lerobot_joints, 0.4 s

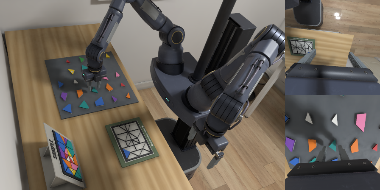R joints 3 49 13 94 -41 48 -60, 502 -150 38, 0 0 -100, -99 -12 0, 39. L joints 10 1 -22 95 -17 74 -28, 330 461 272, 0 0 -100, 0 100 0, 110. Torso joints 534. Base. Camera 824 749 1000, -40 -57 -71, -89 42 16
{"right_j1.pos": 2.9, "right_j2.pos": 48.8, "right_j3.pos": 12.8, "right_j4.pos": 94.0, "right_j5.pos": -41.3, "right_j6.pos": 48.3, "right_j7.pos": -60.0, "right_grip.pos": 35, "left_j1.pos": 9.6, "left_j2.pos": 0.7, "left_j3.pos": -22.1, "left_j4.pos": 95.3, "left_j5.pos": -17.4, "left_j6.pos": 74.0, "left_j7.pos": -28.4, "left_grip.pos": 100, "t1.pos": 534.4, "forward.pos": 0.0, "left.pos": 0.0, "turn_left.pos": 0.0}

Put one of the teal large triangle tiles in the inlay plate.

{"right_j1.pos": 2.9, "right_j2.pos": 50.1, "right_j3.pos": 12.4, "right_j4.pos": 94.0, "right_j5.pos": -42.0, "right_j6.pos": 47.2, "right_j7.pos": -59.9, "right_grip.pos": 35, "left_j1.pos": 9.6, "left_j2.pos": 0.7, "left_j3.pos": -22.1, "left_j4.pos": 95.3, "left_j5.pos": -17.4, "left_j6.pos": 74.0, "left_j7.pos": -28.4, "left_grip.pos": 100, "t1.pos": 534.4, "forward.pos": 0.0, "left.pos": 0.1, "turn_left.pos": 0.0}
